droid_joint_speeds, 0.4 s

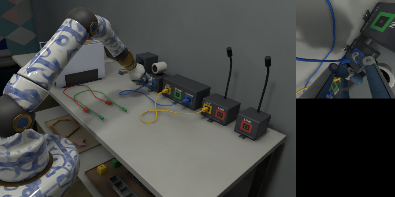R joints -15 46 15 80 118 -29 -108, 721 224 55, 64 -1 -77, 77 -2 64, 22, tips 0 28 103, 14 2 145, -15 3 145. Torso joints 437. Base. Camera -18 -616 513, 60 67 -44, 75 -65 4

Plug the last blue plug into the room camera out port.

[-0.01, 0.07, 0.02, -0.12, 0.02, -0.04, -0.02, 0.95, 0.000, 0.000, 0.000, 0.000, 0.000, 0.000, 0.000, 0.000, 0.000, 0.000, 0.000, 0.000, 0.000]
